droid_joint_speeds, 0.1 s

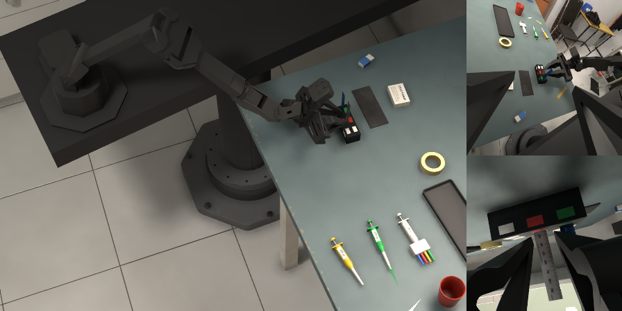R joints 48 50 84 -68 -28 50, 414 66 47, 17 86 -49, -98 20 1, 25. L joints 28 -51 152 38 24 154, 274 297 289, 61 -62 -49, -57 -78 27, 66. Camera 1294 -618 1630, -49 21 -85, 47 88 -5

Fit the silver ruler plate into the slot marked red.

[0.00, -0.50, 0.48, -0.05, 0.36, 0.05, 0.62, 0.00, 0.00, 0.00, 0.00, 0.00, 0.00, 0.00]
